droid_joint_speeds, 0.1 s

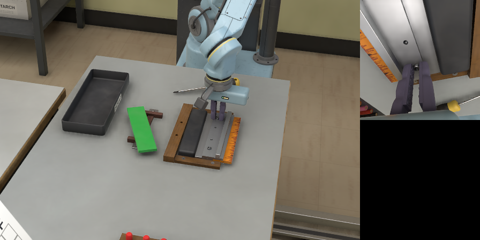R joints -46 33 -48 106 13 64 151, 526 99 32, -1 0 -100, -7 -100 0, 9. Torso joints 412. Camera 1795 258 903, -80 -16 -57, -21 98 3

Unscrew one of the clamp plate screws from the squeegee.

[0.40, -0.17, 0.62, -0.04, -0.39, -0.17, -1.71, 0.88, 0.000]
